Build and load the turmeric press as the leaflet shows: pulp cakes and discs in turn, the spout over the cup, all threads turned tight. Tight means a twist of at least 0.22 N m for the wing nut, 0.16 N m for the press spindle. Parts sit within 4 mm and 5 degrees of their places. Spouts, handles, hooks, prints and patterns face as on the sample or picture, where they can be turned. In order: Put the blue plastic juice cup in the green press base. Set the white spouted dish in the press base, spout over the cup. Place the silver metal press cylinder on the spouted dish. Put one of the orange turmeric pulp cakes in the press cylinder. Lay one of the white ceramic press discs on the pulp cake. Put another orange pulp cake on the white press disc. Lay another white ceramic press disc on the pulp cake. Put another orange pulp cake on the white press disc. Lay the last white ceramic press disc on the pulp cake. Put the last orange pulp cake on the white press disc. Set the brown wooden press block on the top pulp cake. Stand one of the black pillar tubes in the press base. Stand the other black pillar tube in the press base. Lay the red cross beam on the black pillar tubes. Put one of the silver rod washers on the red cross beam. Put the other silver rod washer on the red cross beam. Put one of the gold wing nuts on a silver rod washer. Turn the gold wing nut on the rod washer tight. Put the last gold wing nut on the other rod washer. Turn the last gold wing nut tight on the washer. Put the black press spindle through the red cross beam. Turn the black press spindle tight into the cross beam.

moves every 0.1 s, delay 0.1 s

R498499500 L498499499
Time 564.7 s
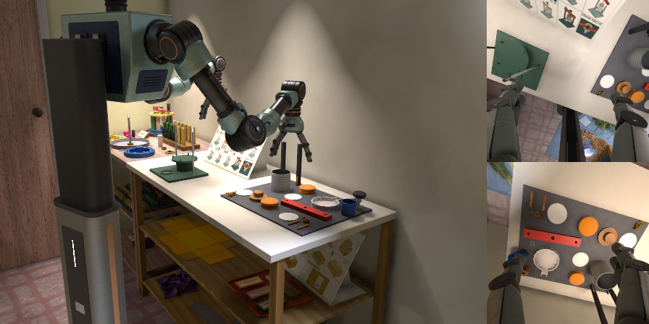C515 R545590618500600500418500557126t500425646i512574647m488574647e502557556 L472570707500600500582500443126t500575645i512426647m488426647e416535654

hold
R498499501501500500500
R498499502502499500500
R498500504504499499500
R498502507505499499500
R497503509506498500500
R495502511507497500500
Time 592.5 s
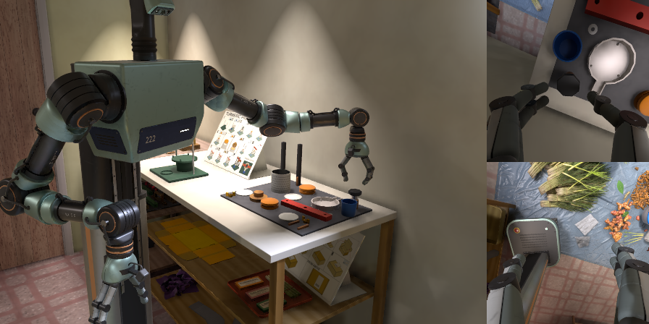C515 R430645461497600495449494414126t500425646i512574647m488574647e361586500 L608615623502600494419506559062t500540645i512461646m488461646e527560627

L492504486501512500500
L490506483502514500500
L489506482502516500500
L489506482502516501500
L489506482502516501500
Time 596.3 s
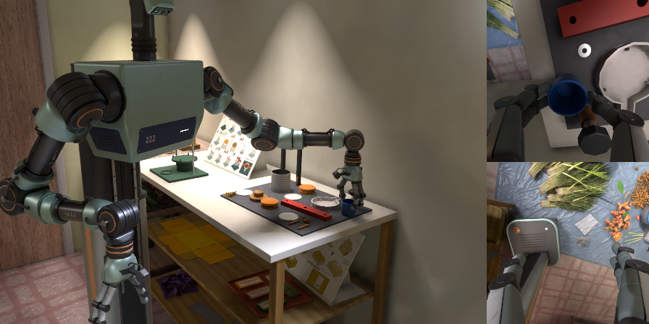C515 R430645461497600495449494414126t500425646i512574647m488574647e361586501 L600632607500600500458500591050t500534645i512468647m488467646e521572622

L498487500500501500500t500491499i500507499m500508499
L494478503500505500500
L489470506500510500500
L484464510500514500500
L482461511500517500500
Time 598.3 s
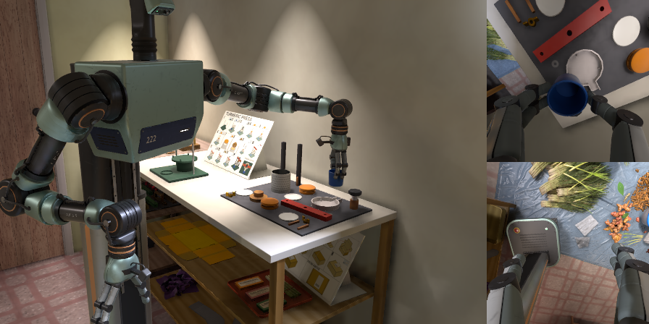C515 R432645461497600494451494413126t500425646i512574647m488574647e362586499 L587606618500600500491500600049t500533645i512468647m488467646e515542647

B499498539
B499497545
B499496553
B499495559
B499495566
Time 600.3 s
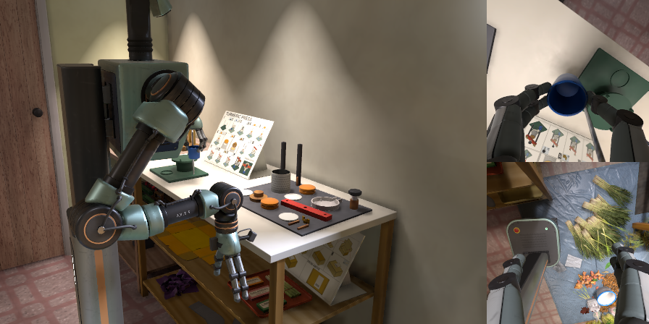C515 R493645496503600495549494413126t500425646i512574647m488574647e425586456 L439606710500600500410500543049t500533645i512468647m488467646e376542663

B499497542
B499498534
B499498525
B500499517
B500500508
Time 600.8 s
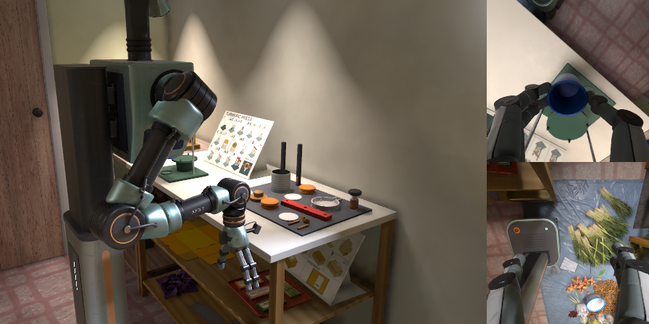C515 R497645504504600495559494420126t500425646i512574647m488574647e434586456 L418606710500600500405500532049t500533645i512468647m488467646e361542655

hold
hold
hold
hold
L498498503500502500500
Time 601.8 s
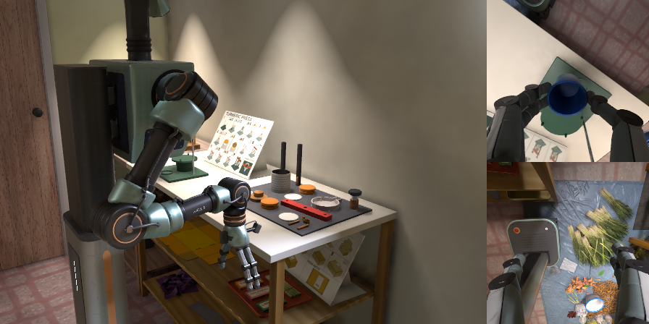C515 R497645504504600495560494420126t500425646i512574647m488574647e434586456 L413605721500600500412500547049t500533645i512468647m488467646e368551656

L490506530500517500500
L492516522500518501500
L496528511501518501500
L498535504502517501500
L498536500501515501500
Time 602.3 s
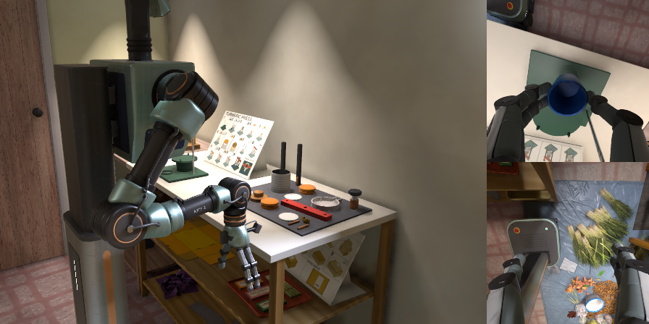C515 R497645504504600495560494420126t500425646i512574647m488574647e434586456 L410614732500600499429501570049t500533645i512468647m488467646e380558658

L499529499501513500500
L500520499501509500500
L500511499501505500500
L500503499i500507498m500506499
L500501498500501500500
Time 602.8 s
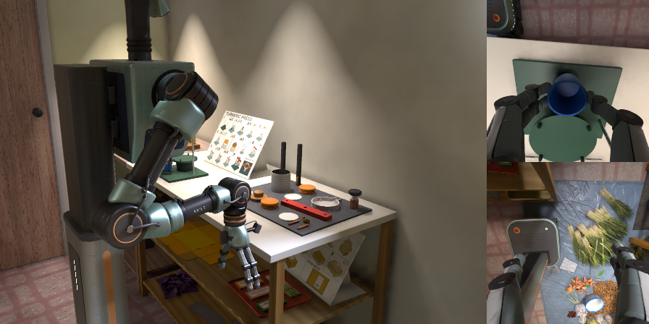C515 R497645504504600495560494420126t500425646i512574647m488574647e434586456 L410626732500600500442500582049t500533645i512468647m488467646e384563657

hold
hold
hold
L500502499
L500506498
L500507498
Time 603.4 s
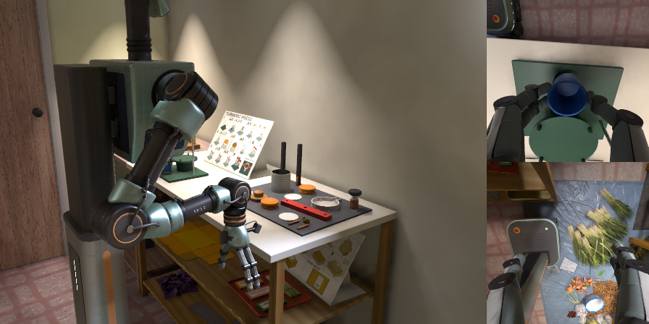C515 R497645504504600495560494420126t500425646i512574647m488574647e434586456 L410628732500600500443500582049t500534645i512468646m488467646e385563656

L499506498
L499503499
hold
hold
hold
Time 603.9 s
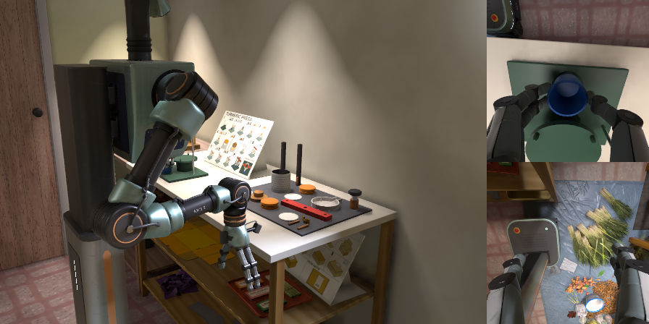C515 R497645504504600495560494420126t500425646i512574647m488574647e434586456 L410630732500600500443500582050t500534645i512468646m488467647e385564656

Lt500495499i500503499m500503500
Lt500501500i500501500m500501500
Lt500502500i500499500m500499500
Lt500503500i500497500m500497500
Lt500503500i500496500m500496500
hold
Lt500502500
Li500498500
L500496499
L500492499
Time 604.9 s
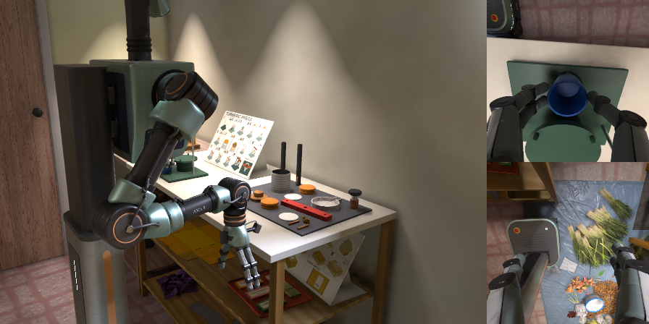C515 R497645504504600495560494420126t500425646i512574647m488574647e434586456 L410630732500600500443500582059t500538645i512463646m488463647e385564656

L500485498
L500478498
L500478498
L500483499
L500489499
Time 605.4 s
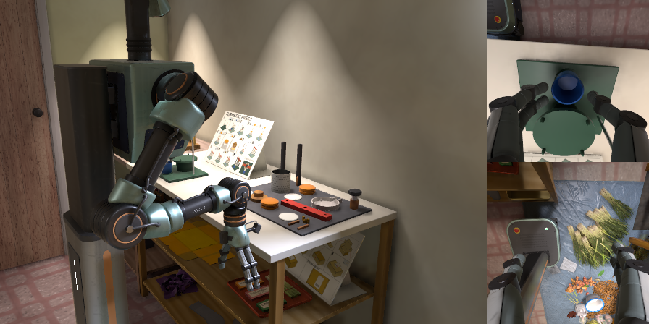C515 R497645504504600495560494420126t500425646i512574647m488574647e434586456 L410622731500600500443500582059t500538645i512463646m488463647e382562657

hold
hold
hold
L504498495500499500500t500508500i500491501m500492500
L509497491500497500500t500517500i500483501m500483500
L517496486501494500500t500523500i500477500m500476500
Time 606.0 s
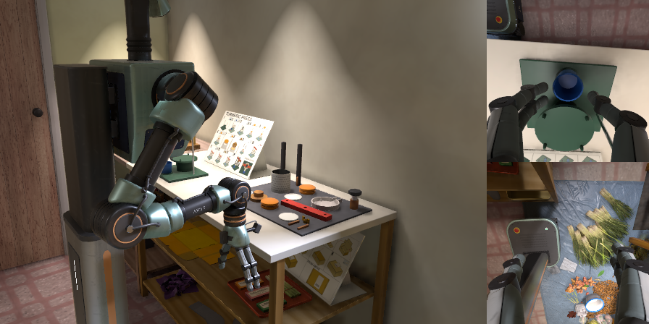C515 R497645504504600495560494420126t500425646i512574647m488574647e434586456 L411620731500600500442500581067t500542646i512459647m488459647e381561657

L525496480501492500500t500523500i500480500m500475500
L535495474500489499500t500515500i500483499m500484499
L542494471499487499500t500509499m500492499
L546493472500486500500t500505499
L548493476500486500500
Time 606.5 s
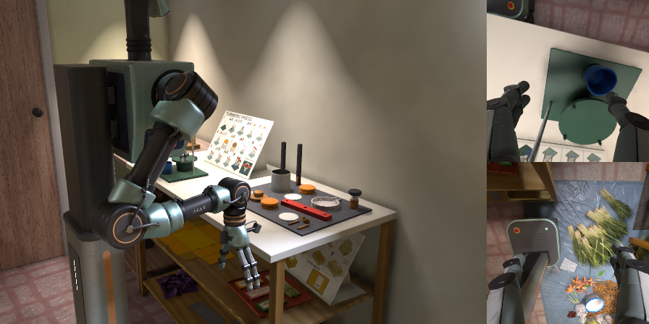C515 R497645504504600495560494420126t500425646i512574647m488574647e434586456 L428618719500600500428500569120t500569646i512432647m488432647e384568653

L551493479500485500500t500501500m500499500
L551493483500485500500
L553494486500486499500
L552494489500486499500
L544494492500488500500
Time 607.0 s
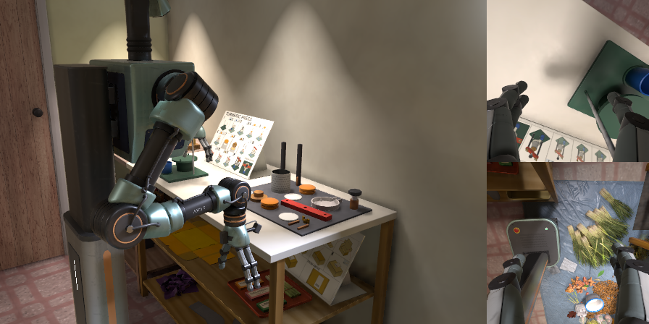C515 R497645504504600495560494420126t500425646i512574647m488574647e434586456 L456615710501600501412500547122t500570645i512431646m488431646e408575650

L537494494500491500500
L525496497500494500500
L515497498500496500500
L506498498
L501499499
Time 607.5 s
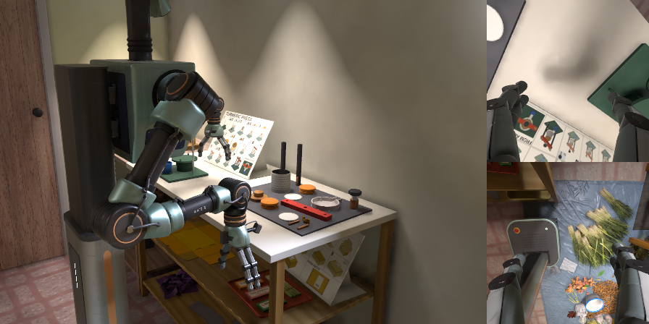C515 R497645504504600495560494420126t500425646i512574647m488574647e434586456 L471614708500600500406500535122t500570645i512431646m488431646e420573648

hold
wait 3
L499499499
L498499500
hold
hold
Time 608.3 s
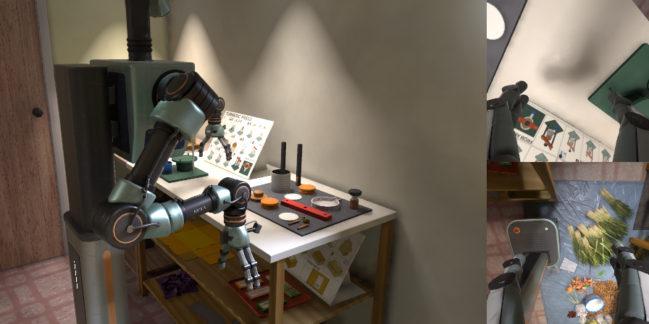C515 R497645504504600495560494420126t500425646i512574647m488574647e434586456 L470614708500600500406500535122t500570645i512431646m488431646e420573649

L500499499
hold
B500500497
B501500488
B501500476
B502501462
B502501450
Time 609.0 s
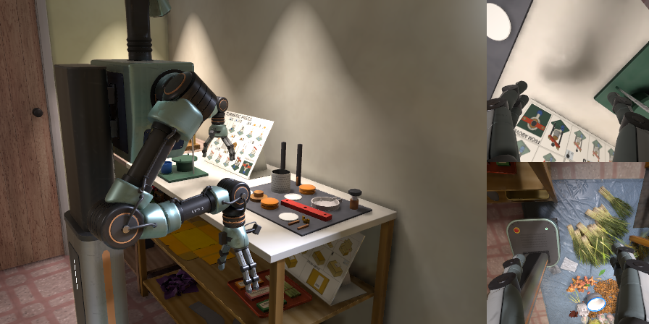C515 R496645501504600495556494417126t500425646i512574647m488574647e430586455 L479614706500600500408500539122t500570645i512431646m488431646e428573649

B503501440
B503501433
B504501428
B504501424
B504501424
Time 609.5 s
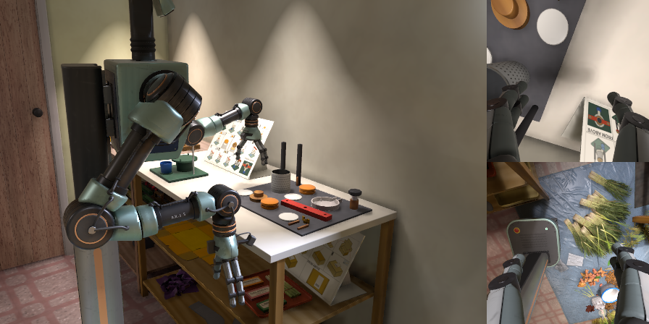C515 R488645485502600494534494406126t500425646i512574647m488574647e412586457 L521614688500600500420500560122t500570645i512431646m488431646e459573645

B504501426
B504501430
B503501434
B502500443
B502500455
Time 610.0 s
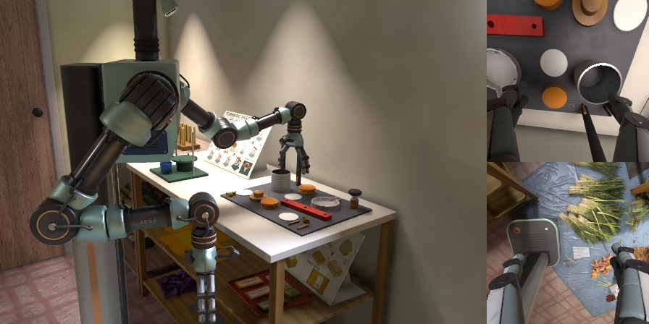C515 R476645471501600494509494401126t500425646i512574647m488574647e395586463 L560614658500600500438500579122t500570645i512431646m488431646e488573633

B502500466
B501501479
hold
hold
hold
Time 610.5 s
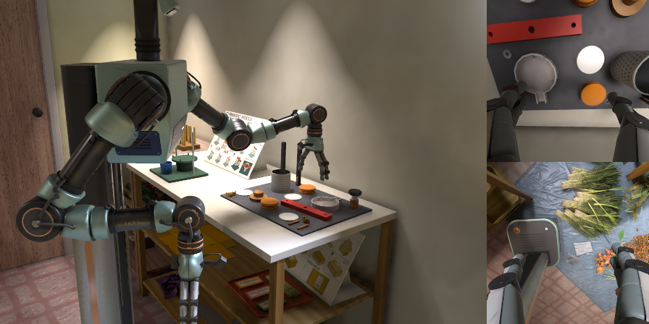C515 R471645467500600494500494400126t500425646i512574647m488574647e391585466 L571614646500600500446500584122t500570645i512431646m488431646e495573628

hold
hold
L501501496500499500500
L503504493500498500500
L507509487500496500500
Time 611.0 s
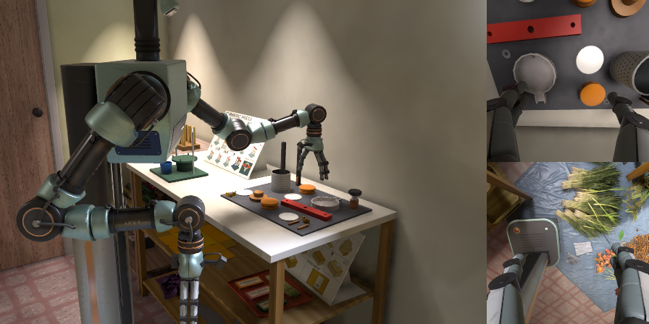C515 R471645467500600494500494400126t500425646i512574647m488574647e391586466 L571614646500600500445500584122t500570645i512431646m488431646e495573628

L511514481500494500500
L515519474500492500500
L516521471500491500500
L515520473500491499500
L512516478500493499500
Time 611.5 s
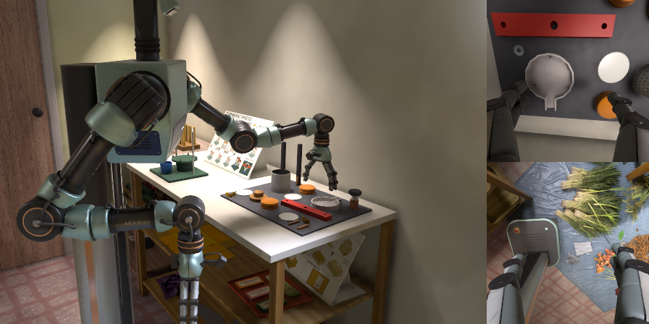C515 R471645467500600494500494400126t500425646i512574647m488574647e391586466 L578624634499600500434500575122t500570645i512431646m488431646e502573617

L508511485500495500500
L504505491500497500500
L501502496
L500501498
hold
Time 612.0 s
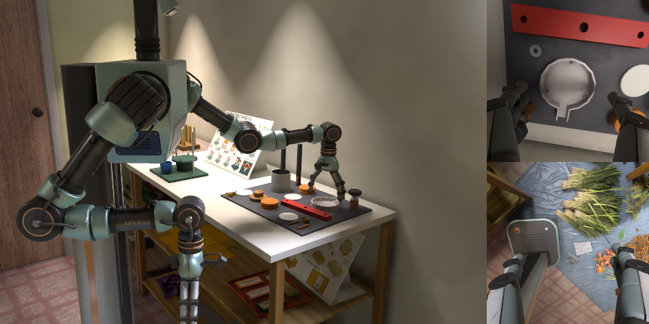C515 R471645467500600494500494400126t500425646i512574647m488574647e391586466 L582629628500600500429500571122t500570645i512431646m488431646e504572613

hold
hold
L499503500
L499509501501500499500
L499516501
L499519500
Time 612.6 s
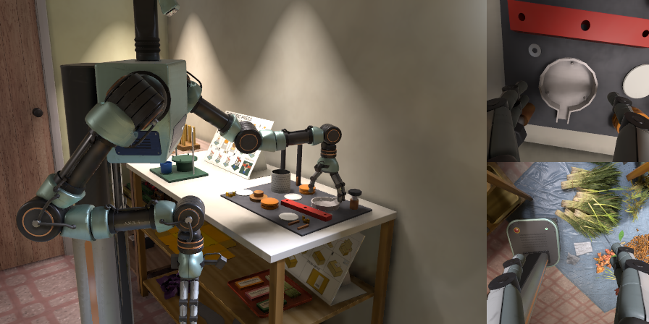C515 R471645467500600494500494400126t500425646i512574647m488574647e391586466 L582632628500600500429500571122t500570645i512431646m488431646e504572613

L499517500
L499511500
L498506500
hold
hold
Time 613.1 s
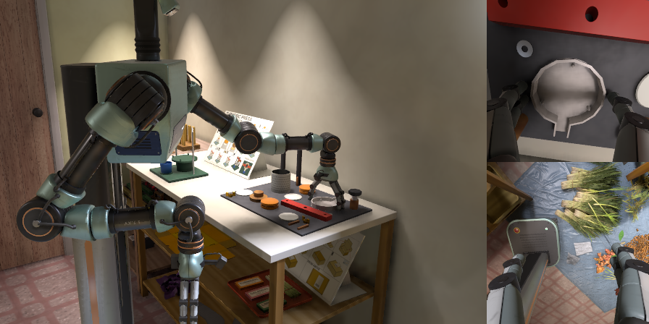C515 R471645467500600494500494400126t500425646i512574647m488574647e391586466 L582639628500600500429500571122t500570645i512431646m488431646e504572612

hold
Lt500494500i500505500m500505500
hold
Li500505500m500505500
Lt500498500i500505500m500505500
Lt500498500i500505500m500505500
Lt500498500i500505500m500505500
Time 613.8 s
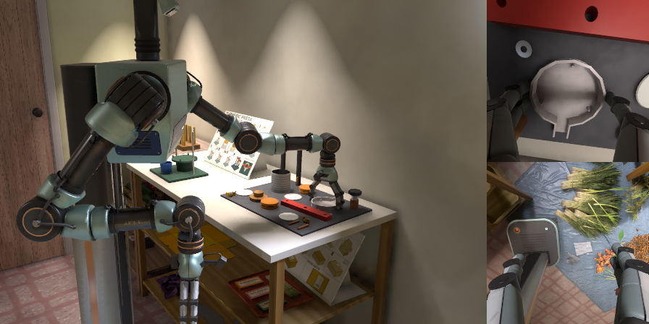C515 R471645467500600494500494400126t500425646i512574647m488574647e391586466 L582639628501600500429500571109t500564646i512438647m488438647e504572612

Lt500497500i500505500m500505500
Lt500497500i500505500m500505500
Lt500501500i500501500m500501500
Lt500496501i500503501m500503501
Lt500490502i500506501m500506501
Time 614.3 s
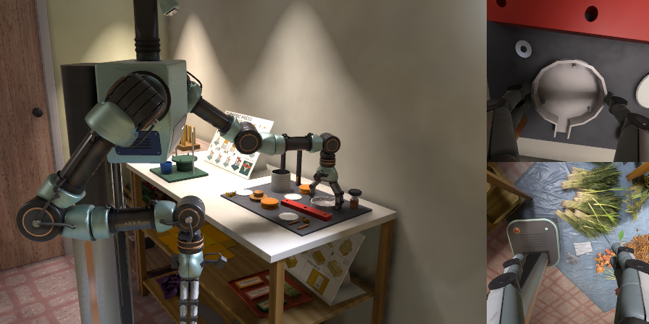C515 R471645467500600494500494400126t500425646i512574647m488574647e391586466 L582639628500600501429500571102t500562646i512443647m488443647e504572612

Lt500487502i500509501m500509501
L499496499
L499490499t500487501i500511501m500511501
L498483502500496500500
L493478506500490500500
L487475511500485500500t500488501
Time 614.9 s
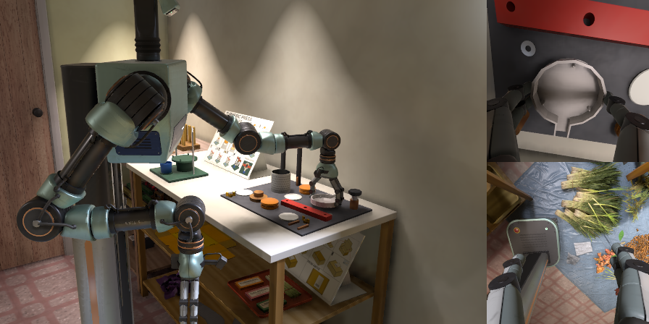C515 R471645467500600494500494400126t500425646i512574647m488574647e391586466 L581633630500600501425500566101t500561646i512443647m488443647e502574614

L483476515500482500500
L480478518500481500500
L478479519500481500500
L478479520500480500500
L478479520500480500500
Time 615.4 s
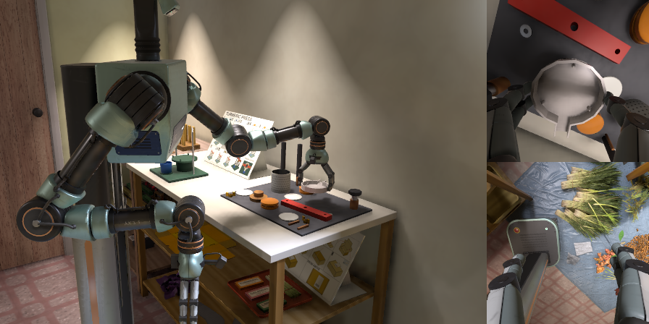C515 R471645467500600494500494400126t500425646i512574647m488574647e391586466 L571622639500600501407500536101t500561646i512443647m488443647e494578624

L478480520500481500500
L478482519499482500500
L477484520499481500500
L476486521500480500500
L477489521500481500500
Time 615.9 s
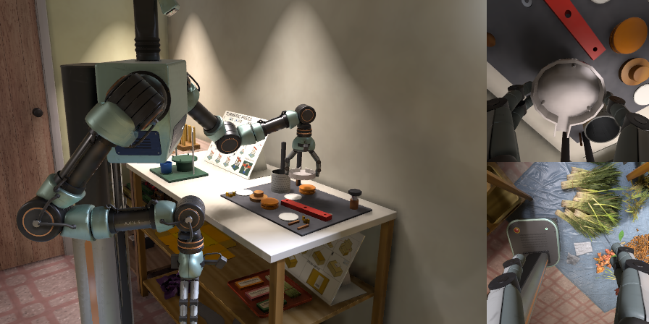C515 R471645467500600494500494400126t500425646i512574647m488574647e391586465 L559614650501600500400501501101t500561646i512443647m488443647e483577637

L476490522500481500500
L475493522500481500500
L474496523500480500500
L475499522500481500500
L477500520500482500500
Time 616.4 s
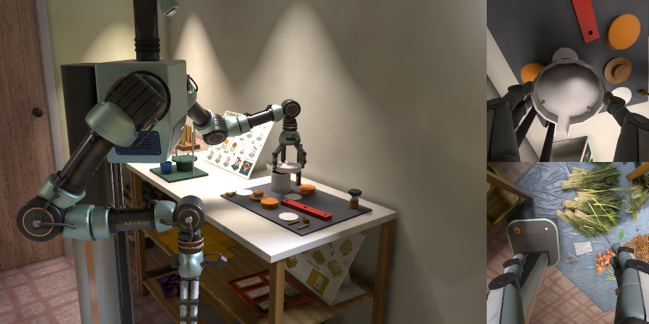C515 R471645467500600494500494400126t500425646i512574647m488574647e391586465 L548611661500600500405501469101t500561646i512443647m488443647e472572649

L481501516500485500500
L488502509500490500500
L494502504500494500500
hold
hold
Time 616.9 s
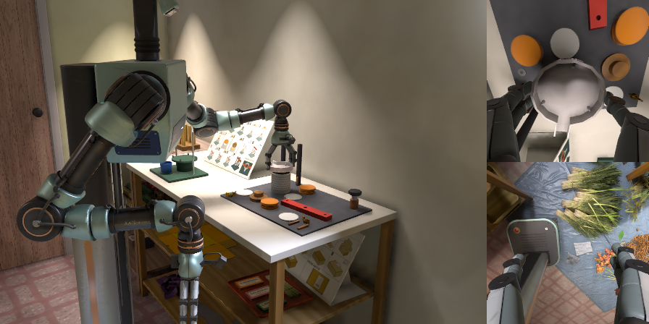C515 R471645467500600494500494400126t500425646i512574647m488574647e391586466 L541613668500600500413501450101t500561646i512443647m488443647e463567657

hold
hold
hold
L499498498
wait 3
B500500504
B500500515
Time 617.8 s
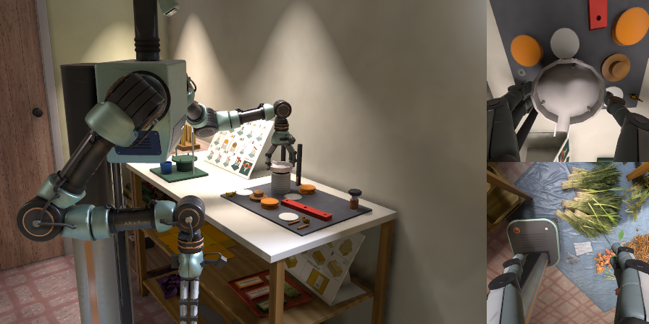C515 R471645467500600494500494400126t500425646i512574647m488574647e391586465 L541613668500600500413500450101t500561646i512443647m488443647e463567657

B500500530
B500500545
B500500557
B500500565
B500500569
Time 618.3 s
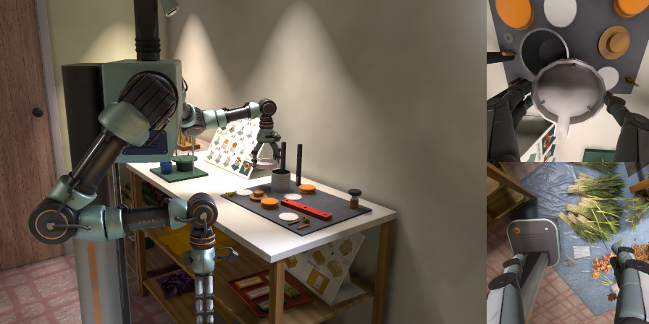C515 R480645475501600494515494401126t500425646i512574647m488574647e404586461 L519613684500600500422500438101t500561646i512443647m488443647e440567662

B500499569
B500499567
B500500558
B500500546
B500500532
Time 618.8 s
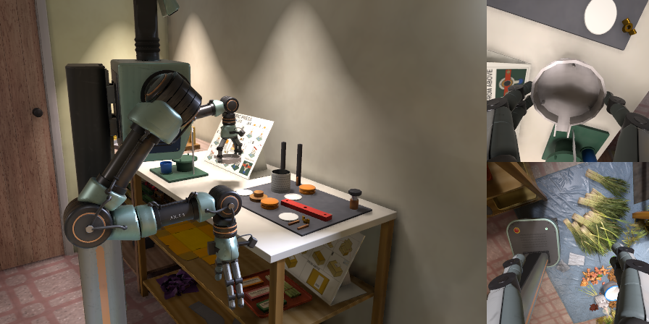C515 R492645489502600494538494408126t500425646i512574647m488574647e421586457 L481613702500600500439501421101t500561646i512443647m488443647e411567662

B500500516
L500497498
hold
hold
hold
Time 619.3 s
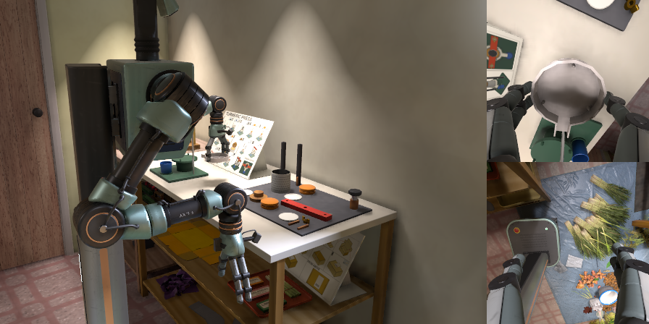C515 R494645492503600494542494410126t500425646i512574647m488574647e423586457 L473613704500600500442500418101t500561646i512443647m488443647e407567661

hold
L500496503500498500500
L500492507500496500500
L501487515500493500500
L501483524500490500500
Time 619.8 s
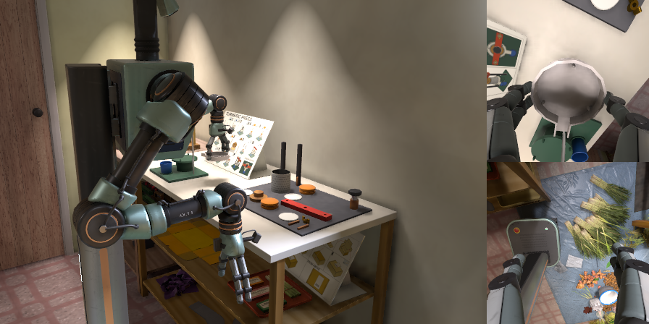C515 R494645492503600494542494410126t500425646i512574647m488574647e423586457 L474611706500600500446500416101t500561646i512443647m488443647e409566661

L502478534501487500500
L502474541501484500500
L499478542500482500500
L494485542501482500500
L486491540501481500500
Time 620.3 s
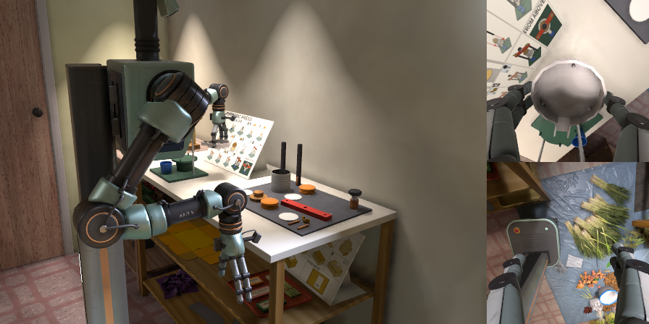C515 R494645492503600494542494410126t500425646i512574647m488574647e423586457 L474601729500600500474500403101t500561646i512443647m488443647e428557666

L479495535501482500500
L472497530501481500500
L467498525501481501500
L462498520501481501500
L458498514501482500500
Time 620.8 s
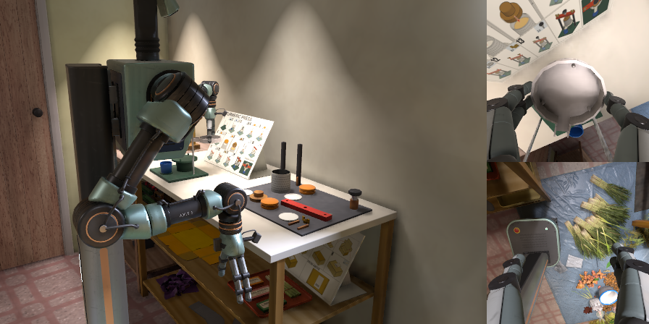C515 R494645492503600494542494410126t500425646i512574647m488574647e423586457 L459600745500600499508499400101t500561646i512443647m488443647e432544670

L451498507501482500500
L448498501501482500500
L449499496501484500500
L455500493500486500500
L472512493500486500500
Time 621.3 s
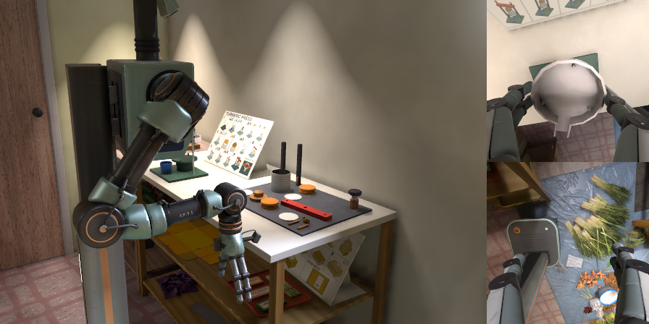C515 R494645492503600494542494410126t500425646i512574647m488574647e423586457 L436601747500600500536500407101t500561646i512443647m488443647e414547671

L488526495500483500500
L499533497500484500500
L500531498500485500500
L500523498500489500500
L499512499500494500500
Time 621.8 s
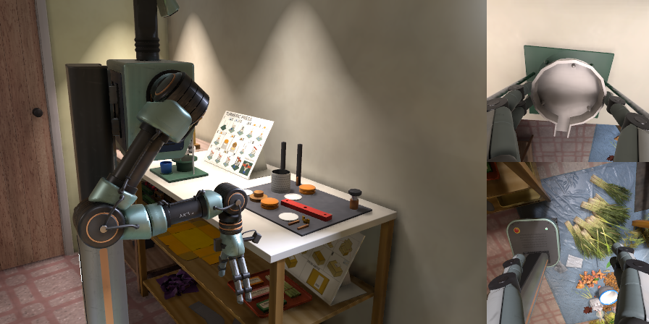C515 R494645492503600494542494410126t500425646i512574647m488574647e423586457 L431616745500600500562500421101t500561646i512443647m488443647e408551669

L499504499500497500500
L500500498
L500499498
hold
hold
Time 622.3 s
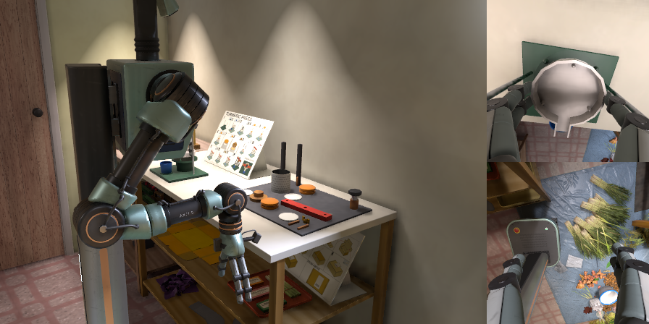C515 R494645492503600494542494410126t500425646i512574647m488574647e423586457 L431618745500600500564500423101t500561646i512443647m488443647e410552669

hold
L500500500500499501500
L500502500499499502500
L501504499
L500506498
L499506498500500500500
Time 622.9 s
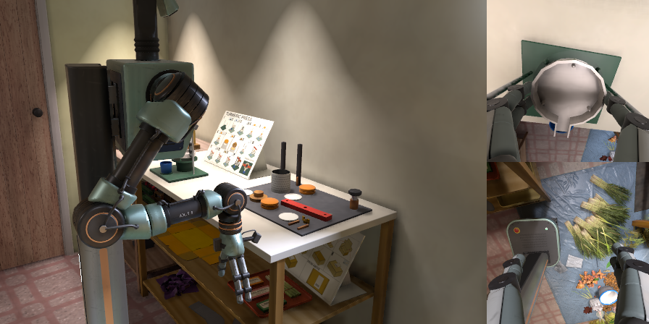C515 R494645492503600494542494410126t500425646i512574647m488574647e423586457 L431620746498600499564500423101t500561646i512443647m488443647e414552669

L499504498
hold
hold
hold
L499499499t500494501i500505501m500505501
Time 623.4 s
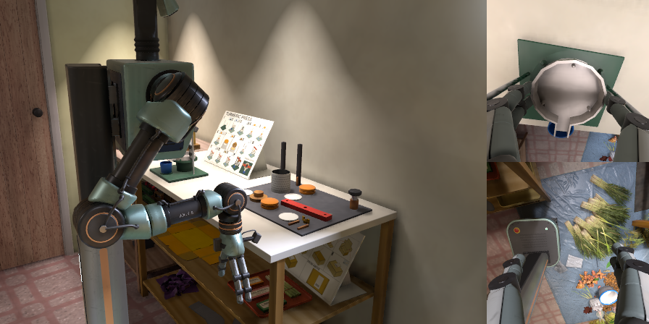C515 R494645492503600494542494410126t500425646i512574647m488574647e423586457 L431622746498600499564500424101t500561646i512443647m488443647e415552669

Lt500501500i500500501m500500501
Lt500501500i500498500m500498500
L500499498t500503500i500497500m500497500
Lt500503500i500497500m500497500
hold
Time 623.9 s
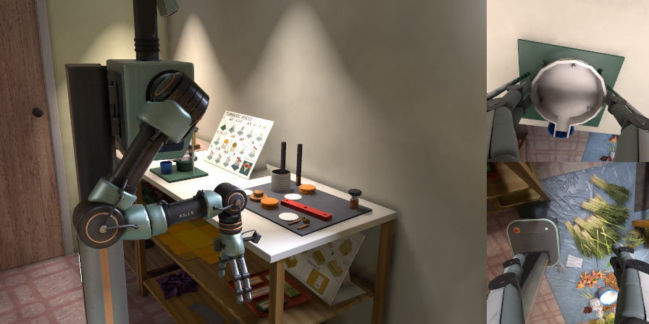C515 R494645492503600494542494410126t500425646i512574647m488574647e423586457 L431622746498600499564500424109t500565646i512439647m488439647e416552669

Li500498500m500498500
Lt500499500
L500496499
L500492499
L499485499
L499478498
L499477498
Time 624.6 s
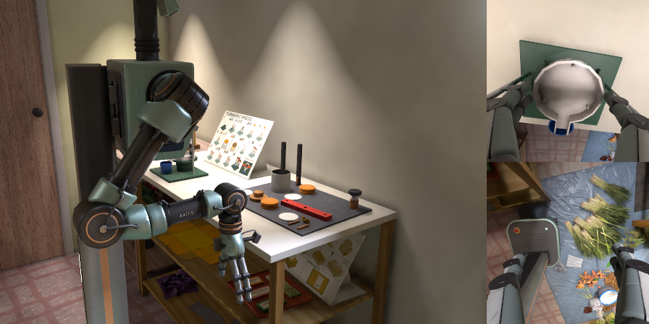C515 R494645492503600494542494410126t500425646i512574647m488574647e423586457 L431618746498600499564500423110t500564646i512438647m488438647e413551669

L499482498
L499489499
L500495498
L500498498
hold
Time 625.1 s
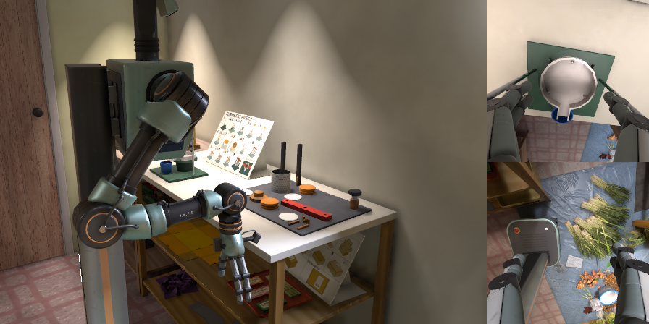C515 R494645492503600494542494410126t500425646i512574647m488574647e423586457 L431612745498600499564500424110t500564646i512438647m488438647e410550670

hold
L500493499t500494500i500504500m500504500
L500486499
L500475499
L499465498t500498500i500503500m500504500
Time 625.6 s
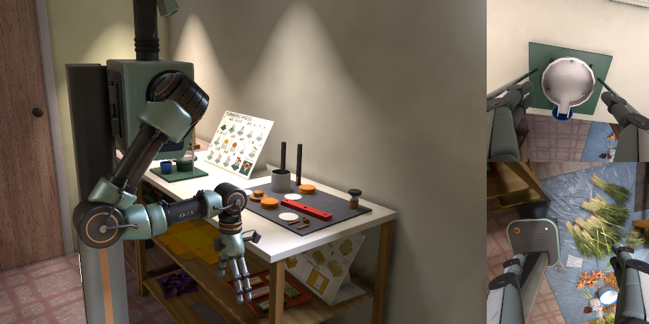C515 R494645492503600494542494410126t500425646i512574647m488574647e423586457 L431607746498600499564500423101t500559645i512441647m488441647e409548670

L499455498500501500500t500498500
L500448498t500499501m500502500
L503445497500501499500t500492501i500507500m500506500
L507447494501501499500t500499500i500501500m500501500
L519463486502501499500t500494500i500505500m500505500
